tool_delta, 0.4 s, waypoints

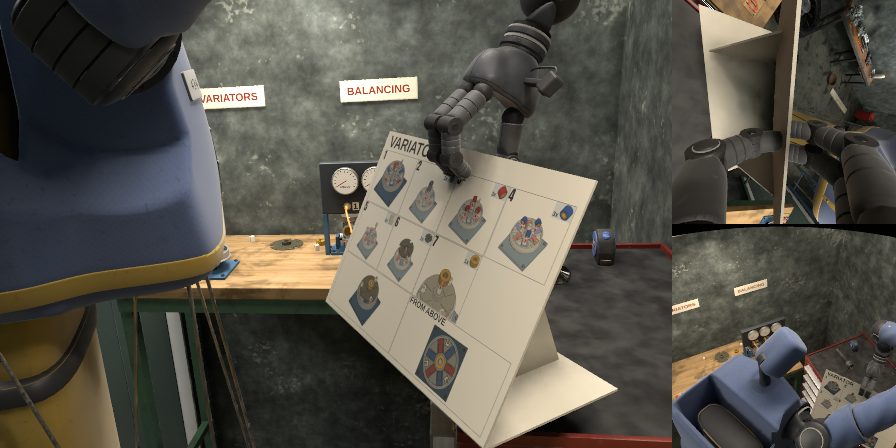R 148 185 762, -50 84 -22, -76 -55 -35, 0, tips 0 -12 158, 15 9 160, -15 9 160. Base. Camera 579, -2 30 95, 100 7 0

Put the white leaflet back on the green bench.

R501501500500500500500t500510493i500491495m500490494 B496504518
